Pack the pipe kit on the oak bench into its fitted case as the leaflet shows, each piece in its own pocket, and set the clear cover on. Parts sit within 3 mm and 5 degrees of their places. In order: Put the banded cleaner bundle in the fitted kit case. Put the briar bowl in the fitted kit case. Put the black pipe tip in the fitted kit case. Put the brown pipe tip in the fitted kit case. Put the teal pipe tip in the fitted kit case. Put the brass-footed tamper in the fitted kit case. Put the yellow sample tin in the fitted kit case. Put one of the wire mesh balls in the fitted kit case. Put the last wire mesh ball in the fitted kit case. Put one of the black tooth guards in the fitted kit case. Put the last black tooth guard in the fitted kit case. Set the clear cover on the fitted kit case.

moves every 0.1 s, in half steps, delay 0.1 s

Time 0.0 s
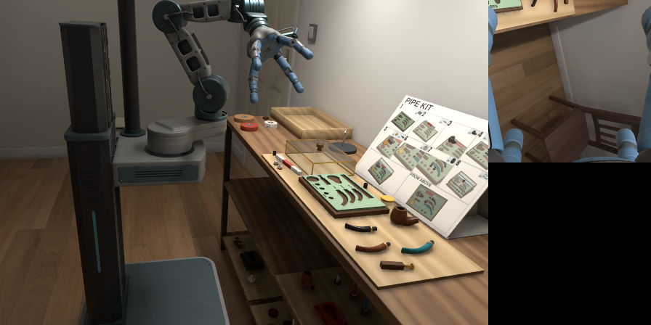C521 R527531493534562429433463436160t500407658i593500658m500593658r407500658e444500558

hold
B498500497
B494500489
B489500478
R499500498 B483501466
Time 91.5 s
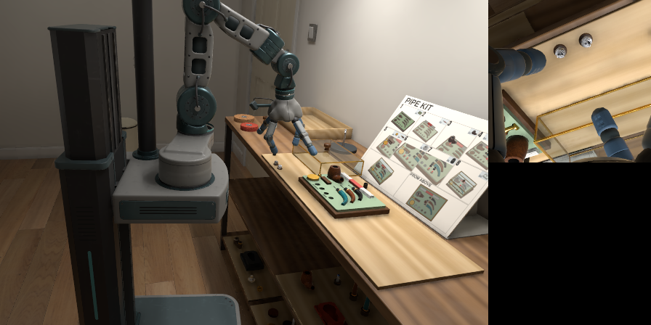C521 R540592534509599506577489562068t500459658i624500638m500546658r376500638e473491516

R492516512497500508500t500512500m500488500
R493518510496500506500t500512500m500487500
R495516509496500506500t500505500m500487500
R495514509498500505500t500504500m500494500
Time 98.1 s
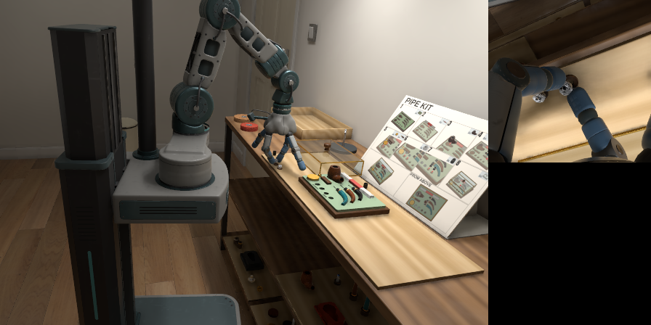C521 R536605541500600500578500563010t500481657i618500643m500510658r382500644e484494522

R521458464
R537456435
R549472414
R553490404
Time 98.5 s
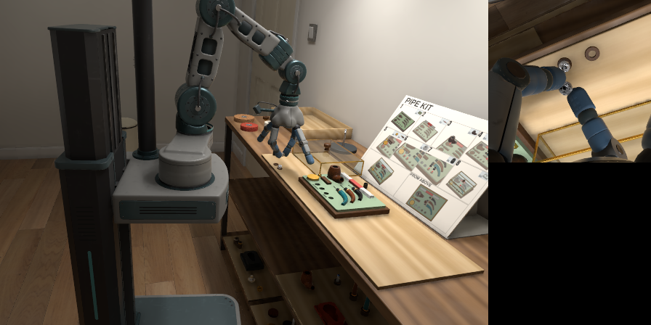C521 R541596532500600500578499563010t500481657i618500643m500510658r382500644e481492519

R556500400
R556500400
R554500401
R552500405
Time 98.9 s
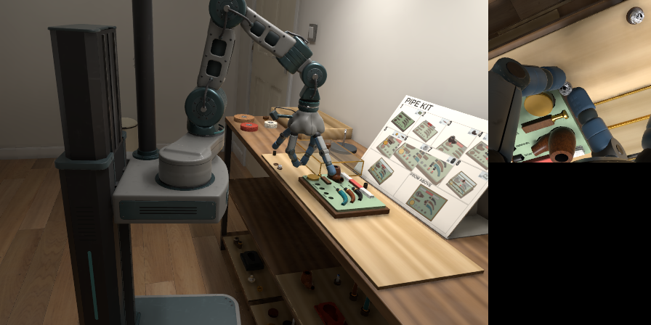C521 R553596511500600501578500563010t500481657i618500643m500510658r382500644e491492514

R547504418
R537510435
R522520462
R508524483
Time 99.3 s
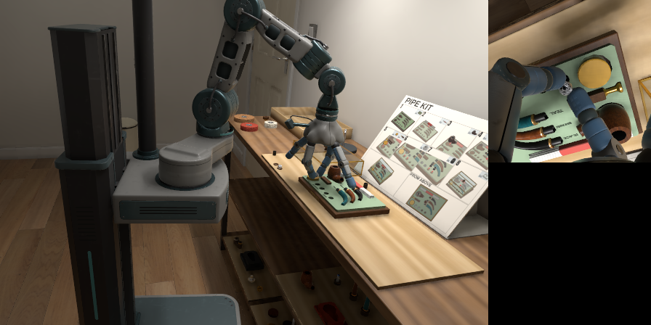C521 R562598494500600500578500563010t500481657i618500643m500510658r382500644e502493509

R501518497
hold
hold
hold
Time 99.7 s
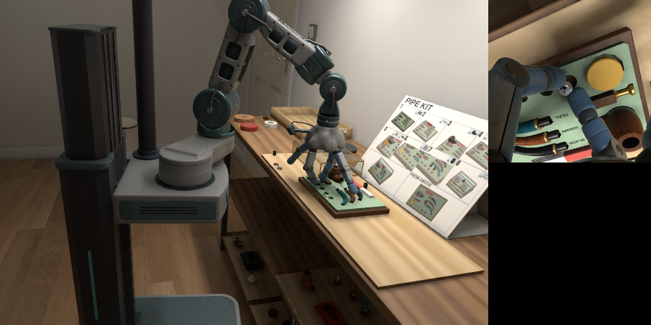C521 R562601494500600500578500563010t500481657i618500643m500510658r382500644e505494507

R499502503
R500504504
R500504504
R501504502
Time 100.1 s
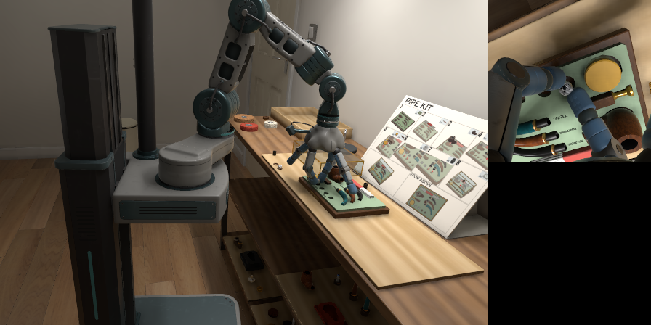C521 R562601494500600500578500563010t500481657i618500643m500510658r382500644e505494508

R500504500
R500504500
hold
hold
